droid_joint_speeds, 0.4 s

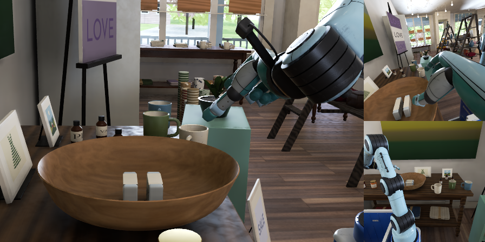R joints -134 15 4 102 125 -110 0, 90 485 257, 60 51 -62, 79 -49 36, 60, tips 18 1 148, 18 106 149, 7 52 88, -12 48 79, -26 47 71. Camera -701 664 404, 96 -13 -23, -13 -99 4

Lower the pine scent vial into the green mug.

[0.43, -0.11, 0.06, 0.16, -0.28, 0.43, -0.40, 0.68, 0.000, 0.033, 0.000, 0.000, -0.036, 0.000, 0.000, 0.000, 0.000, 0.000, 0.000, 0.000, 0.000, 0.000, 0.000]
